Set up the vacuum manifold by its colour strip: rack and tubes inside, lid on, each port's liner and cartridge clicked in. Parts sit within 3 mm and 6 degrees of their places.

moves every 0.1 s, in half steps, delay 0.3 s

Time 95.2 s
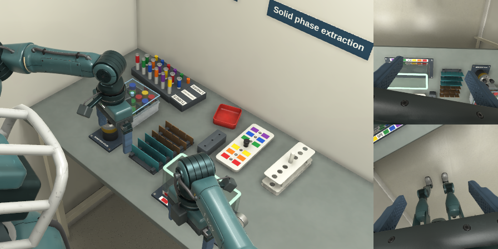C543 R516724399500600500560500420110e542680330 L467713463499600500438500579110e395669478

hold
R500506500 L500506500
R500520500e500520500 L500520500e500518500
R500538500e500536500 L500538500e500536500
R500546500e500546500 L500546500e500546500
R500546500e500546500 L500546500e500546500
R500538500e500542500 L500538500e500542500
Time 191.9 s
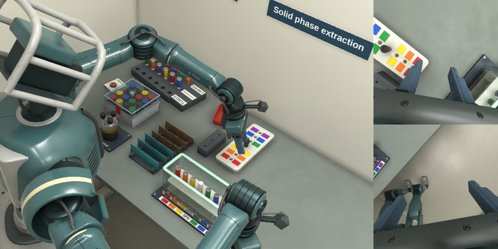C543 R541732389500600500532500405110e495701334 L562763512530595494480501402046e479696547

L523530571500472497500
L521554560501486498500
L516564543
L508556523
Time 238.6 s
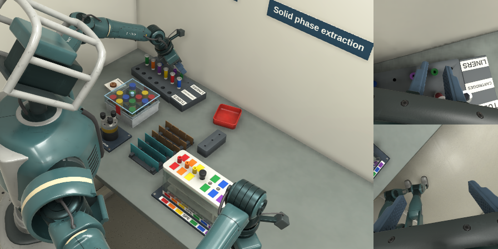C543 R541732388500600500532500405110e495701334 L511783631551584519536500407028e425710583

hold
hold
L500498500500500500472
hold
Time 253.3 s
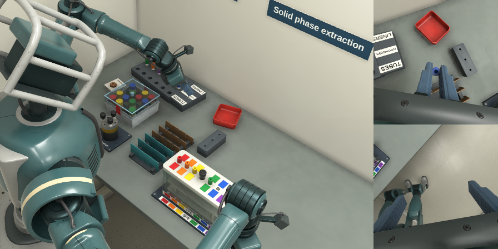C543 R541732389500600500532500405110e495701334 L520756560554584511518501402013e422695582

L531494392500518500500
L530494389500518500500
L531492392500520500500e576480463
L531492392498520499500e576482456
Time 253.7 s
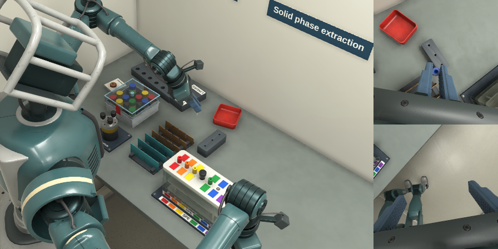C543 R541731389500600500532500405110e495701334 L527755537554584503504500400013e438690578

L530492393498520499500e575486450
L529494391500520500500e572490448
L531492392500518500500e571492442
L529494391500518500500e567492437
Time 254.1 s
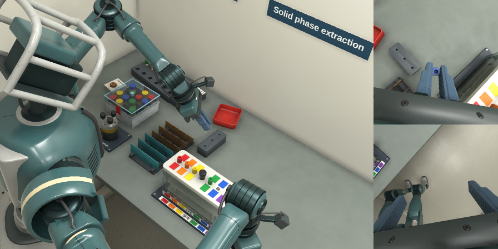C543 R541732389500600500532500405110e495701334 L534753514554584495490500400013e454687569

L529492391498520499500e563498437
L528494395498522499500e555500436
L524496397498522499500
L509502401500516500500
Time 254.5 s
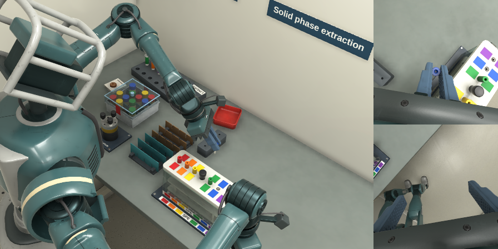C543 R541732389500600500532500405110e495701334 L540752494553584489479501402013e466685560

L493506407500510500500
L483510431
L480510459
L487506483
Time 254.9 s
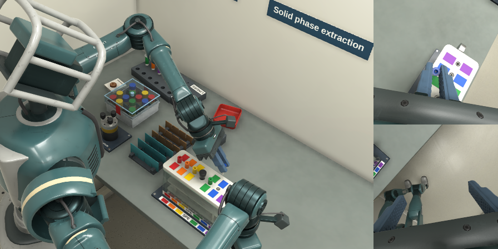C543 R541732388500600500532500405110e495701334 L543752470551584482465500406013e479686543

L496504495
hold
L500500500
hold
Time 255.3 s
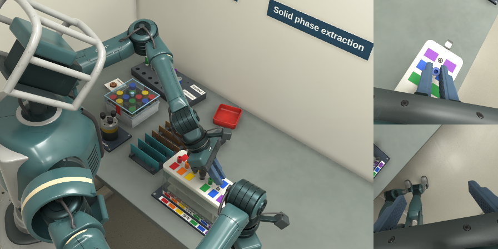C543 R541732389500600500532500405110e495701334 L541753465551584481465500406013e481687540

L500508503
L500516503500500503500
L500524500e505506493
L500526500500500500500
L500528500
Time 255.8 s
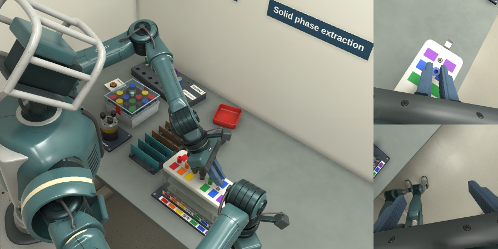C543 R541732389500600500532500405110e495701334 L541754465551584481465501406013e481687540

L500528500
L500526500
L499526502
hold
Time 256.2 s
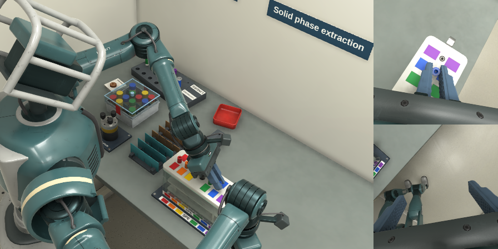C543 R541732389500600500532500405110e495701334 L541760465551584481465500406013e482690539

hold
L500526500
hold
L500524500
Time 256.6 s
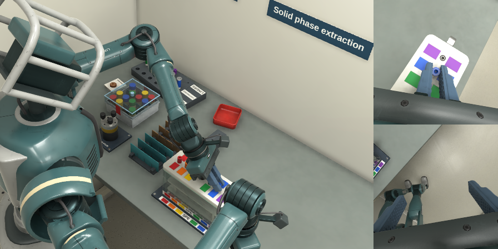C543 R541731389500600500532500405110e495701334 L541761465552583481465501406013e482691539

L500514500
L500504500
L500502500
L500500500500500503512
hold
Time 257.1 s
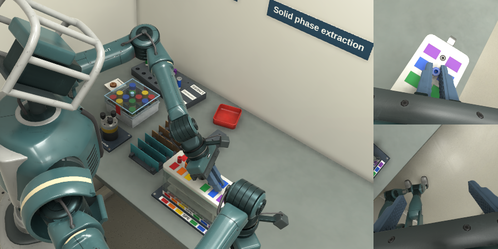C543 R541732388500600500532500405110e495701334 L541761465551584481465501406013e482690539

hold
hold
L500498500
L500484500
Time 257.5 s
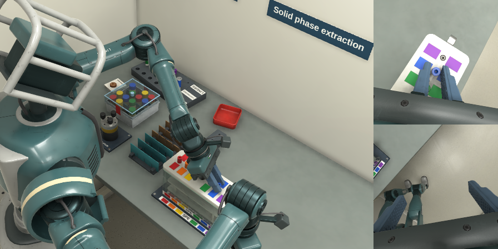C543 R541731389500600500532500405110e495701334 L541761465550584481465500406025e482690539

L499466504500500500503
L497450522500496500500e482466519
L493448544500492500500
L488468575500486500500
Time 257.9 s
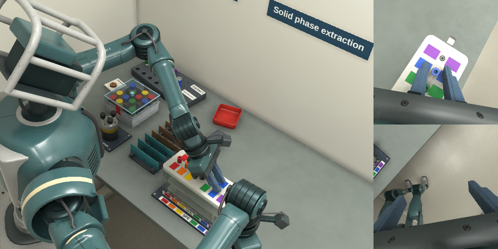C543 R541732389500600500532500405110e495701334 L541757465550585481465500406026e481689539

L482496600500482500500
L480510614500480500500e447498570
L479512613500480500500
L480510611502480501500
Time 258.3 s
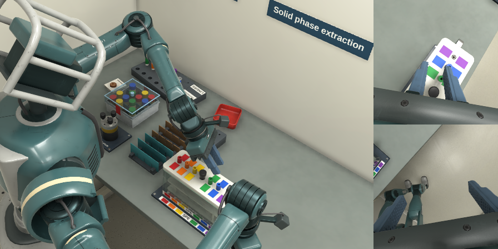C543 R541732388500600500532500405110e495701334 L538750476551584485472500404028e476684546

L480510611500478503500
L480510614499478502500e436510555
L480512614500480500500e431508552
L479510613502480501500e429508548
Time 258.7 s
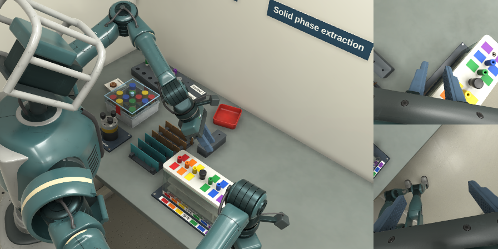C543 R541732388500600500532500405110e495701334 L534753500553585493486500401028e464685561

L480510611502480501500e431514542
L480510611500478503500e430518539
L479512615500478503500e432520533
L479510615500478500500e430518529
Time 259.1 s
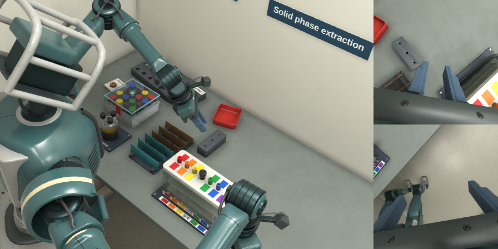C543 R541732389500600500532500405110e495701334 L528755527553585501503500400028e446688574

L479510613500480500500e438520522
L479510613502480501500e440518519
L477510614502478501500e449518513
L479508613500478500500e447516512
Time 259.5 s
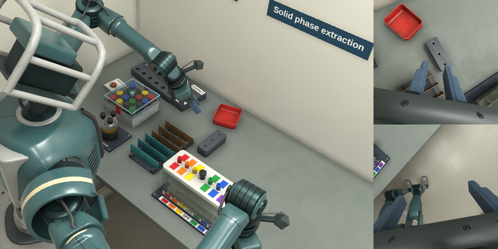C543 R541731389500600500532500405110e495701334 L523757551551585509519499402028e431692580

L479508613499480502500
L479510613500480503500
L479512613502478501500
L479510613500478500500
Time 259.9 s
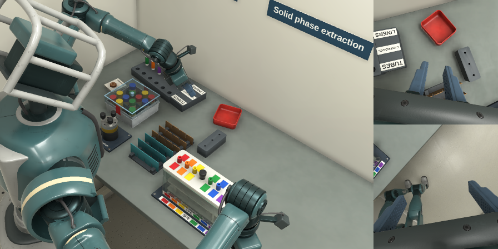C543 R541731389500600500532500405110e495701334 L519759572549586516532499405028e422695582

L477510611500480500500
L477510611502480501500e490502500
L477510611502478501500e500500500
L479508613500478500500e507502500
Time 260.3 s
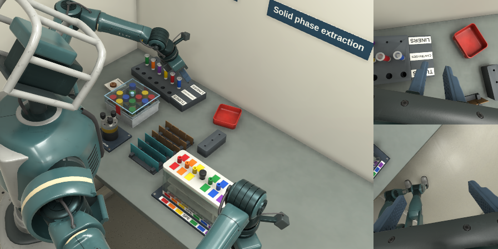C543 R541732389500600500532500405110e495701334 L514761595545586522546499411028e416698583

L478512610499478502500e513504499
L480520604499478502500e523506499
L482532590500478500500e530508499
L485556573502484501500
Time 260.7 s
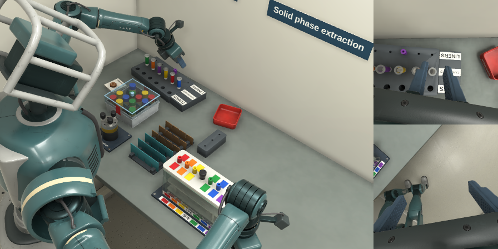C543 R541732388500600500532500405110e495701334 L508763619541586529559499419028e415699583

L491576550
L495572528
L497550510
L500524500
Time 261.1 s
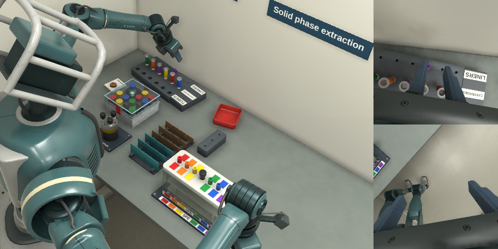C543 R541732389500600500532500405110e495701334 L504772636536587534569500427028e421701583

hold
L500500500
hold
L500502500
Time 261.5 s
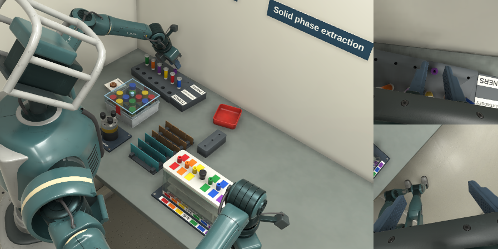C543 R541732389500600500532500405110e495701334 L504781639536587535569501427028e425705583

L500514500
L502528501
L502536501
L500536500
L498522499
hold
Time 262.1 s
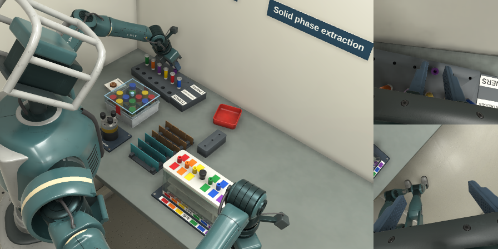C543 R541732389500600500532500405110e495701334 L504785639536587535569501427028e427707583

L500500500
L500500500498500499472
L500500500
L500500500500500500500
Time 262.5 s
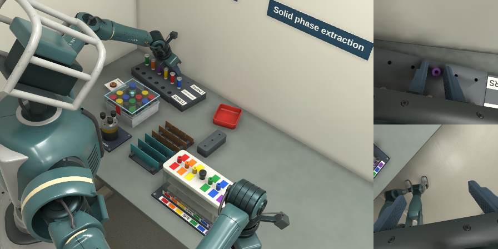C543 R541732389500600500532500405110e495701334 L504789639536587535569501427028e428709582

hold
L500498500
L500484500
L500464500
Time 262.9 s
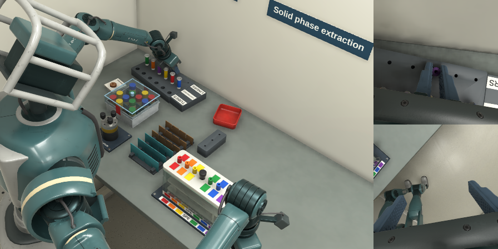C543 R541732389500600500532500405110e495701334 L504789639536587534569500427013e428709582

L500432500
L501408496
L506400477e467460501
L513410455500502500500e473460500
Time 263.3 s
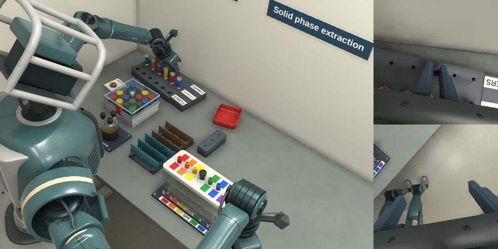C543 R541732389500600500532500405110e495701334 L504785639536587534569500427013e426707583

L520432431502512501500e473474500
L523462413502522501500e477488501
L527482401500524500500
L530490393498522499500
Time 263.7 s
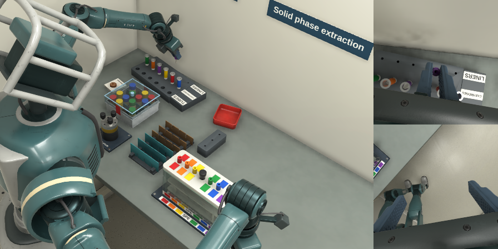C543 R541732389500600500532500405110e495701334 L505766634537586534568500427013e420700583

L532492390498520499500
L529494391500520500500
L529494391499522502500
L529494391499522502500e525484496
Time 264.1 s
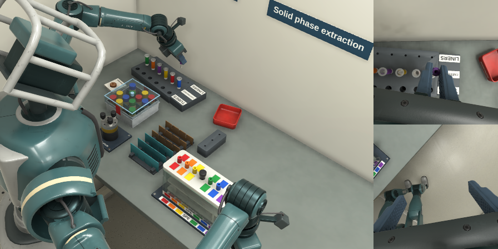C543 R541732389500600500532500405110e495701334 L511760614542586528556500417013e416698583

L530494389500520500500e532478493
L530492389500520500500
L529492391500520500500
L529494391497520500500
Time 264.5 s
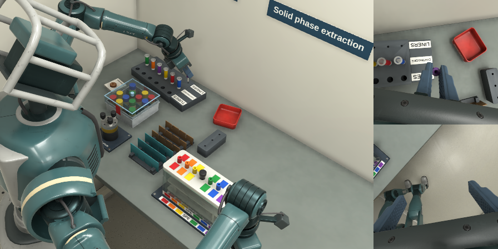C543 R541732389500600500532500405110e495701334 L519759588545587521541500409013e422695582

L527494389498522499500
L529494391500522500500e554480482
L530492389500520500500e561476477
L530492389500520500500e564478472
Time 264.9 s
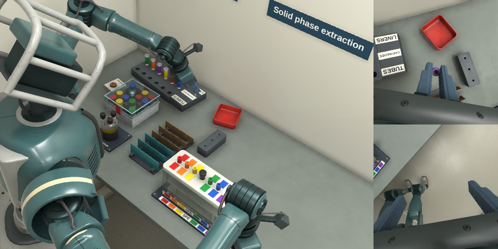C543 R541731389500600500532500405110e495701334 L525757565548587514528500404013e431692580

L526494391500520500500e564484469
L526492391498520499500e564486465
L527494389497522500500e565488460
L527494389499522502500e566490456
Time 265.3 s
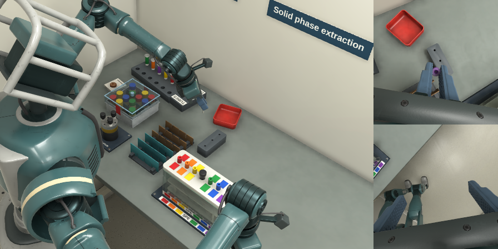C543 R541732389500600500532500405110e495701334 L531756544549587508515501401013e441689576

L527492389500520500500e566488449
L527492389498520499500
L529492391498520499500
L526492391500520500500
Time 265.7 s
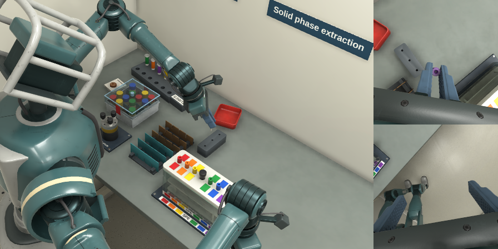C543 R541732389500600500532500405110e495701334 L537754521549587500499500400013e455686568

L526494391500520500500
L527492389500522500500e552498431
L527494394498522499500e547500430
L523494396498522499500
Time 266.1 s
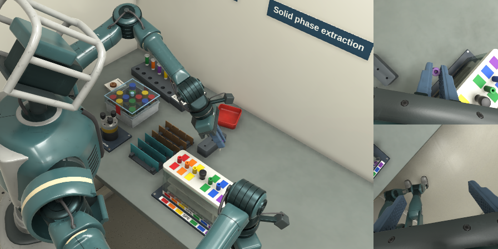C543 R541732389500600500532500405110e495701334 L544753498549587493485500401013e469685556

L508502400498518499500
L491508410500510500500
L480510432500504500500
L480508456
